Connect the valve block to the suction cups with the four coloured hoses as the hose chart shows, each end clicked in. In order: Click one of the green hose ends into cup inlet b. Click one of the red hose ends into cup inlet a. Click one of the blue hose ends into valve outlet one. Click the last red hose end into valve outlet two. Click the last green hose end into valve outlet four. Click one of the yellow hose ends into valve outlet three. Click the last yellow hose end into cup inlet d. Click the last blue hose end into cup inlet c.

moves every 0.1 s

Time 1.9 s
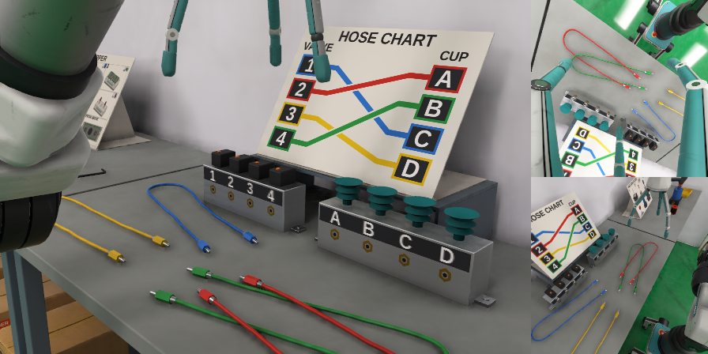C517 R497512409500600500429500570175t500404700i583548700m417548700e493461323

R498499500
B498505500
B494516500
B489532500
B485545500
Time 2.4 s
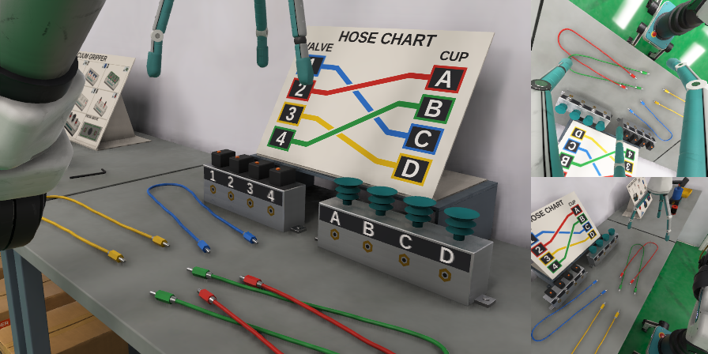C517 R493512411499600501429499570175t500404700i583548700m417548700e487460326

B482552500
B482552500
B484545500
B488531499
B494515500
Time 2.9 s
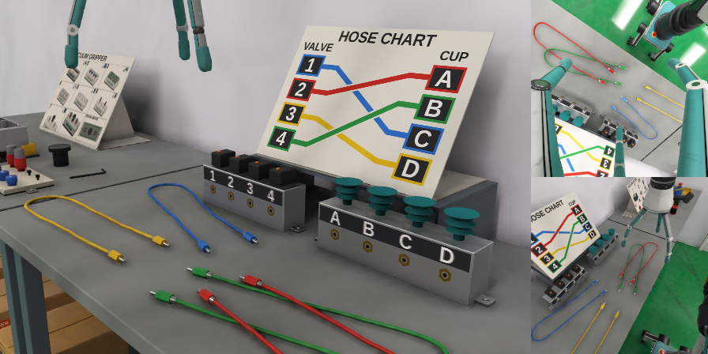C517 R465511425501600499429501570175t500404700i583548700m417548700e464460337

hold
hold
hold
hold
hold
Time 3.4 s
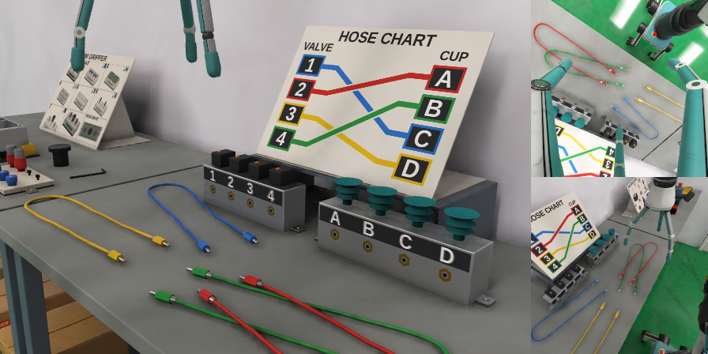C517 R468512422499600501429499570175t500404700i583548700m417548700e464461336

hold
hold
hold
hold
hold
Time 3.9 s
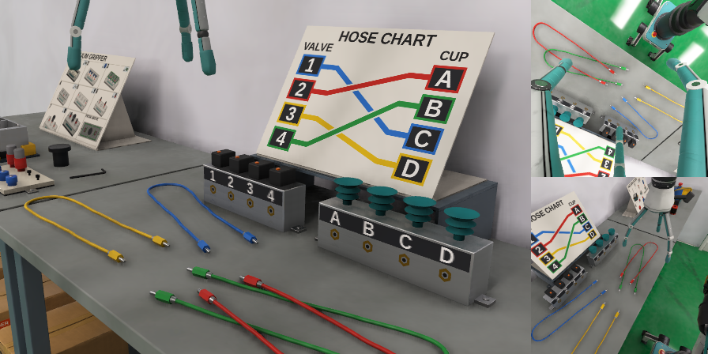C517 R467512424500600500429500570175t500404700i583548700m417548700e463460337

R498502499502496500500t500504500i497498500m503498500
R498505499504491500500t500509500i492495500m508495500
R498510499507485499500t500512500i490494500m510494500
R499513499510480499500t500511500i490495500m510495500
R499516499512476498500t500511500i490495500m510495500
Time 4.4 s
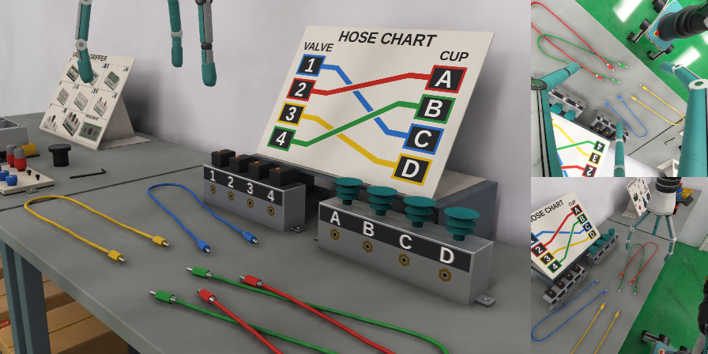C517 R467515424500600508418495558151t500418700i571541700m429541700e466465333

R499517499513475498500t500511500i490495500m510495500
R500519499513474497500t500511500i491494500m509494500
R500519500514474496500t500511500i491494500m509494500
R500520500514473495500t500511500i491494500m509494500
R501521500514473494500t500511500i490495500m510495500e522552477
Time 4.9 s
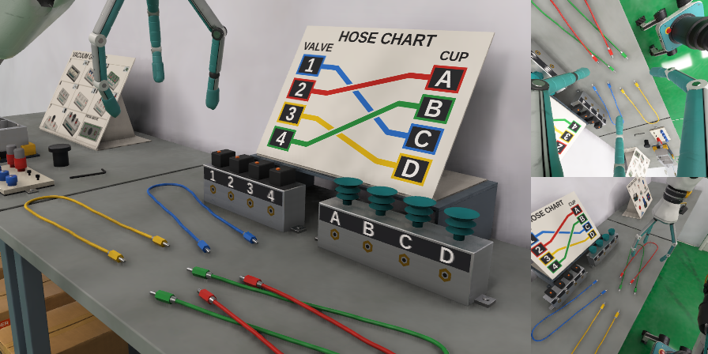C517 R467523425498597526403492524115t500436700i556532700m444532700e473480323

R501521500514472493500t500511500i490495500m510495500e521555479
R503522501514472492500t500511500i490494500m510494500
R504523501513472491500t500511500i490494500m510494500
R504523501513472490500t500512500i490494500m510494500
R504523501513472490500t500512500i490494500m510494500
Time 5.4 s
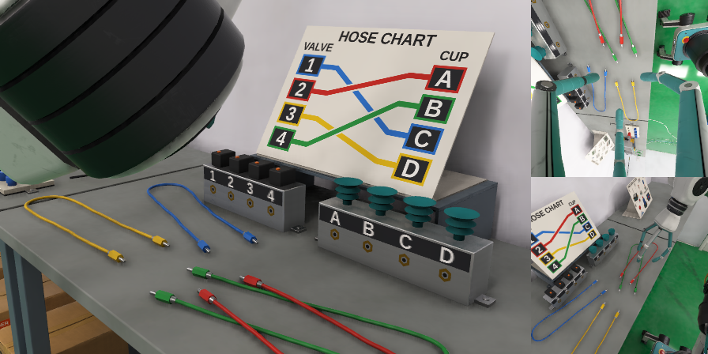C517 R469532426496591542401502485079t500455700i540523700m460523700e480500316

R504523501513472489500t500512500i490494500m510494500
R505524501513472489500t500512500i489494500m511494500
R506524501513472488500t500512500i489494500m511494500
R506524501512471487500t500513500i489494500m511494500
R506524501512471487500t500513500i489494500m511494500
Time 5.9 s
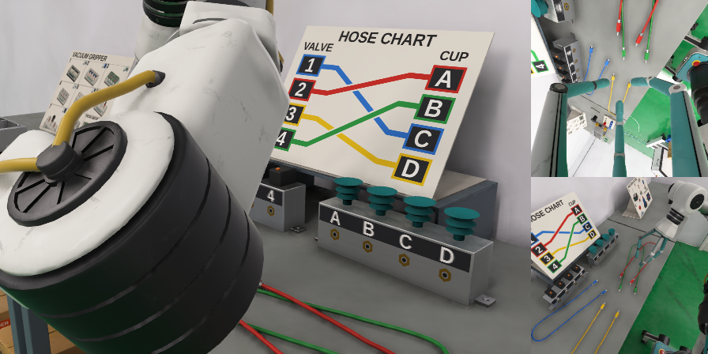C517 R472541427490583555415522451041t500475700i524514700m476514700e483522311

R506524502513471486500t500512500i489494500m511494500
R506524502513471486500t500506500i495497500m505497500
R506524502514471485500t500503500i495497500m505497500
R506524503514472485500t500505498i495497498m505497498e490556497
R506525504514472485500t500511496i487492495m513492495
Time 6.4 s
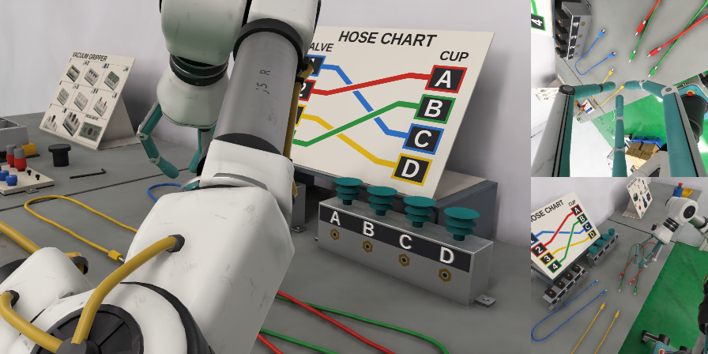C517 R474549428483576563442544431019t500485699i514508700m486508700e481544309

R506524505514472485500t500499500i499499500m501499500
R506524506514472484500t500496502
R505523507514472484500
R505523507514473484500
R504523508514473484500
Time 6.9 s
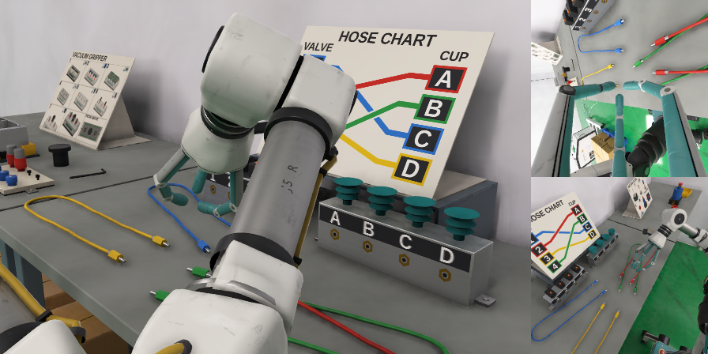C517 R476559431471567568485568428017t500485700i513507699m487507699e478559310

R504523510514473485500
R504523511513473485500
R503523513512474485500
R503522515511474485500
R503522517509475486500
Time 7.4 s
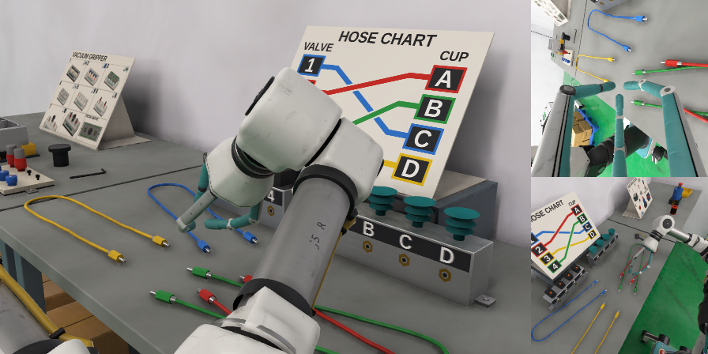C517 R477568436459562567524578442017t500485700i513507699m487507699e478565313

R504522518507474487500
R505523519504475488500e522496528
R505522521501475489500e525510542
R505523524497475490500e527524561
R505524527493474491500e530522572
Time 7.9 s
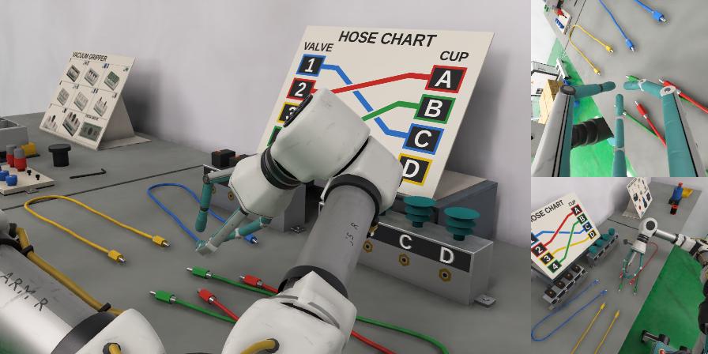C517 R479578443448567553553574458017t500485700i513507699m487507699e487566326

R505521526490476493500e528513571
R504517522489481494500e523505562
R502510514491487496500
hold
hold
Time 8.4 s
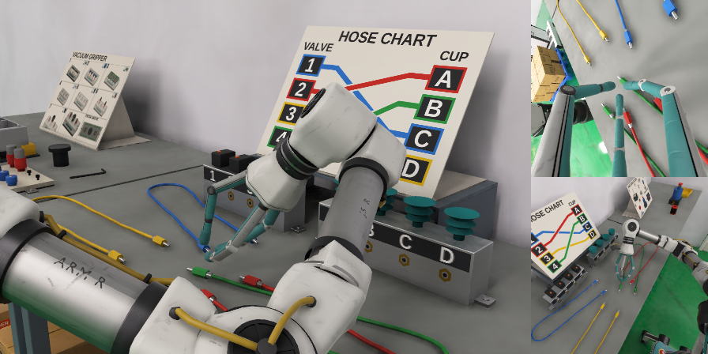C517 R480585448443575532565566463017t500485700i513507699m487507699e495569348

hold
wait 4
R498498500
hold
hold
R498498501e501496497
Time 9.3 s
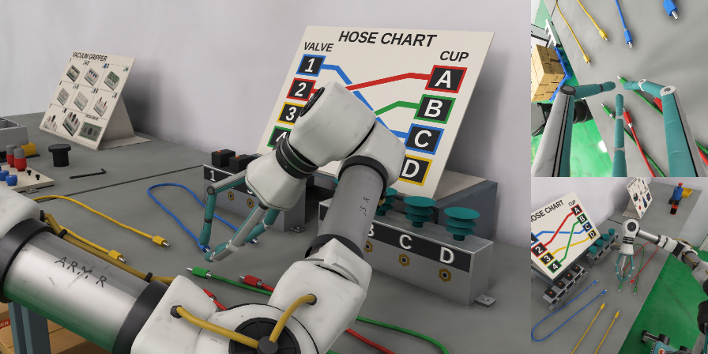C517 R480585448443575532566566463017t500485700i513507699m487507699e496569349

Re503485491
Re505474485
Re506467482
Re506465482
Re505466483
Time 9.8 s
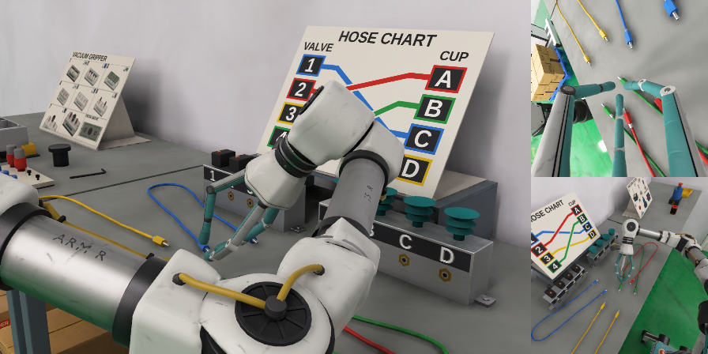C517 R480585448443576532566565463017t500485700i513507699m487507699e498560345

Re504467485
Re503469487
Re502471489
R499499499e502472491
Re501474491
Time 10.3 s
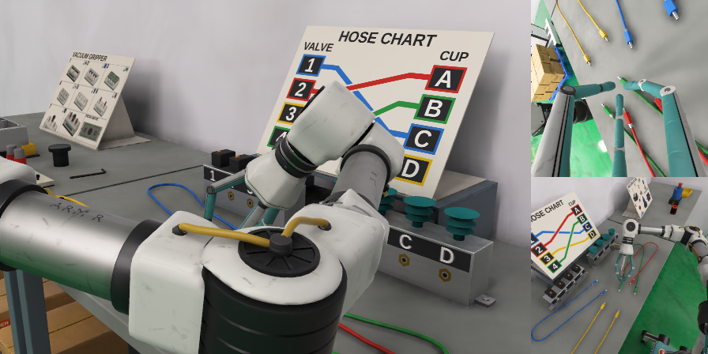C517 R480585448443576532566566463017t500485700i513507699m487507699e499548340

Re501475493
Re501475495
Re500477494
Re500479496
hold
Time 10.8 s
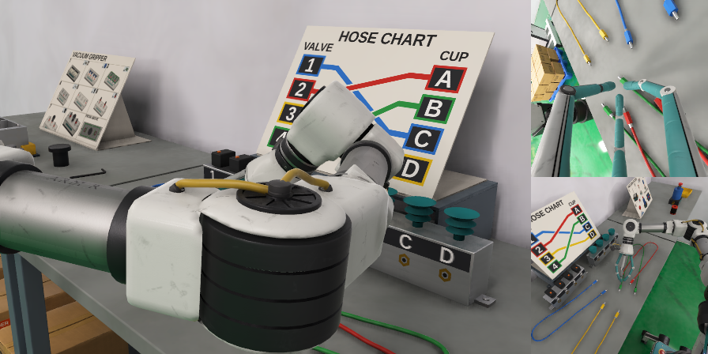C517 R480585448443575532566566463017t500485700i513507699m487507699e500538338

hold
hold
hold
hold
R501504500
R503511500
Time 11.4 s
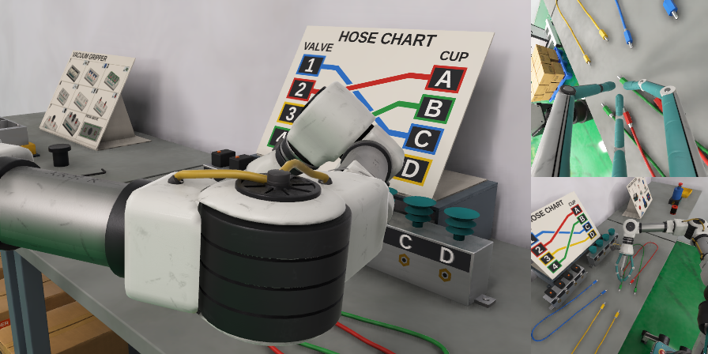C517 R480585448443575532566566463017t500485700i513507699m487507699e500536338

R504518500
R502523500500501500500
R500520500
R499515500
R499508500
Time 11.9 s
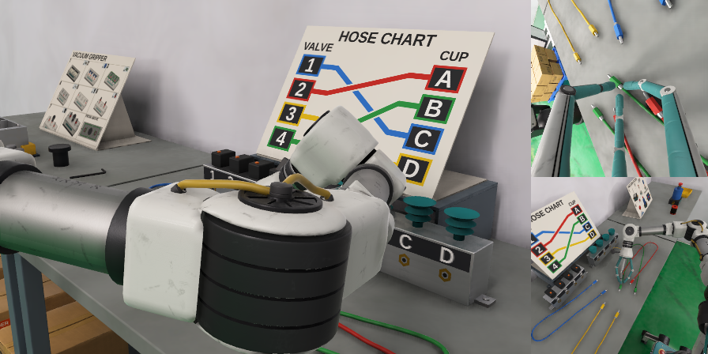C517 R481593448443575533565566462017t500485700i513507699m487507699e499538338

hold
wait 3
R499499500
R499501500
R499502500
R499503500
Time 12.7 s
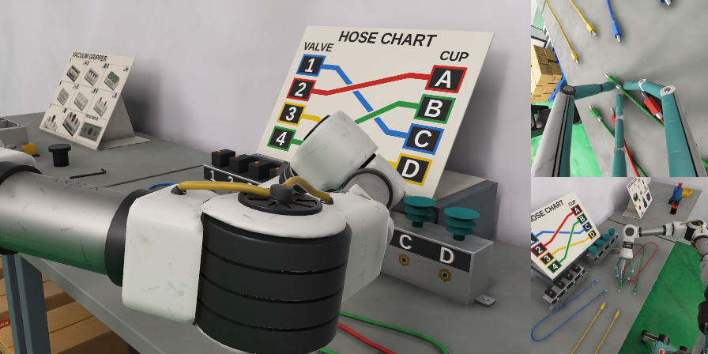C517 R481594448443575533565566462017t500485700i513507699m487507699e499539338

R498502500
R498502500
R498502500
R499503500
R499503500
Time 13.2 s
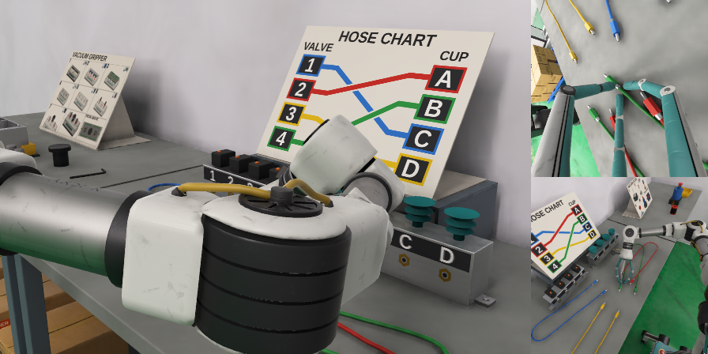C517 R481595448443575533565566462017t500485700i513507699m487507699e499539338

R499504500
R498498501i501502501m499502501
Ri501503501
Ri501504501m499504501
hold
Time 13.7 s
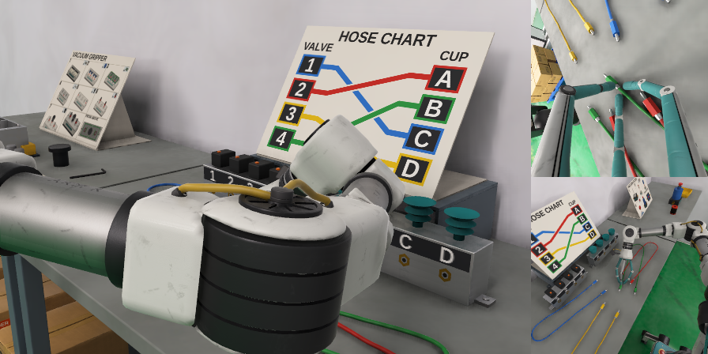C517 R481595448443575533565566462017t500485700i512507699m487507699e499539338

Ri502503501m499503501
hold
Rt500505499i497499500m504499500
R498501500t500506500i496498500m505498500
Ri496497500m505497500
R498501500t500504500i496497500m504497500
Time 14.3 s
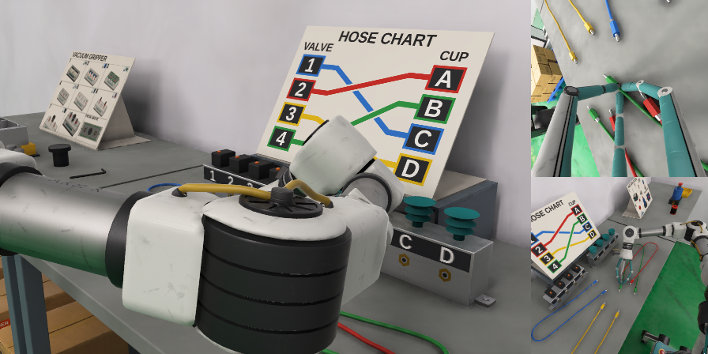C517 R481595448443575533565566462008t500490700i509506699m491505700e499539338

R498501500t500501500i496498500m504497500
Ri496497500m505497500
Ri495497500m506497500
Ri494497499m507497499
Ri493498499m508497499
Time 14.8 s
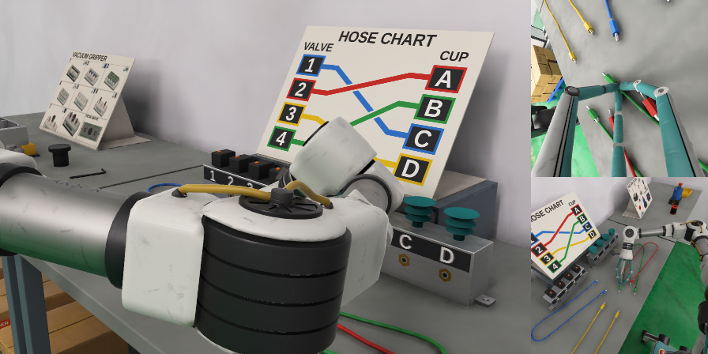C517 R481596448443575533565566462004t500491700i508502701m493501701e499539338

Ri492498499m505500499
Rt500513495i481493492m519492491
Rt500528487i463483479m537482478
Rt500539479i449474464m552473463
Rt500537480i449474464
